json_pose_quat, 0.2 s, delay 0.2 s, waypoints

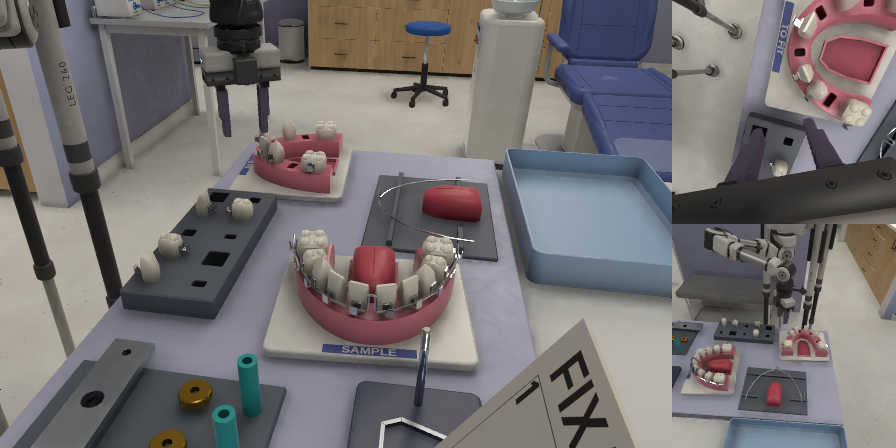R 572 160 125, 0 0 -100, 62 78 0, 47. Base. Camera 1114 -470 414, -44 75 -49, 86 51 1
{"arm": {"position": [0.572, 0.160, 0.125], "rotation": [0.000, -0.331, -0.944, -0.001], "gripper": 0.047}, "base": [0.000, 0.000, 0.000]}

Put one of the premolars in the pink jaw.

{"arm": {"position": [0.592, 0.068, 0.115], "rotation": [0.001, -0.431, -0.903, 0.000]}}
